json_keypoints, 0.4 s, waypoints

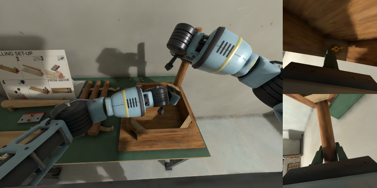R 662 -256 254, 53 -53 -66, 71 70 1, 37. L 587 -206 86, 58 -57 -57, 71 70 2, 0. Base. Camera 208 -3 519, 66 -3 -75, -5 -100 0
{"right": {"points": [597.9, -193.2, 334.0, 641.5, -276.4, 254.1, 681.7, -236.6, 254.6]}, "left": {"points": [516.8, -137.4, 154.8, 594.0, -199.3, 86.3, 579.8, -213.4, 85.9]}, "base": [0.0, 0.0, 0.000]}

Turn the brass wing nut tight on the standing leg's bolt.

{"right": {"points": [598.5, -194.3, 327.2, 644.2, -272.4, 245.0, 677.2, -239.4, 245.3]}, "left": {"points": [523.0, -129.2, 108.7, 600.2, -190.9, 39.9, 586.0, -205.0, 39.5]}, "base": [-0.2, 0.1, 0.000]}
